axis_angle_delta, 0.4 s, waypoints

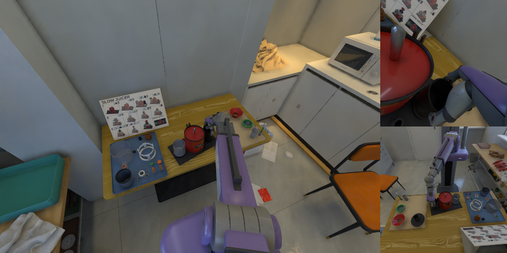R 649 -223 834, -2 0 -100, 100 5 -2, 73, tips 15 1 123, 24 91 123, 6 87 123, -8 28 65, -17 31 56. Base. Head -20 49. Camera 29 143 1672, 62 -23 -75, -35 -94 0

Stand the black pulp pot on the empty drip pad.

position: 0.1 0.0 -0.1; gripper: 8.1; thumb: 0.0 -0.5 0.0; index: 0.0 0.5 -0.1; middle: 0.0 0.5 0.0; ring: 0.0 0.0 0.1; little: 0.0 0.0 0.1
base: 0.0 0.0 0.0
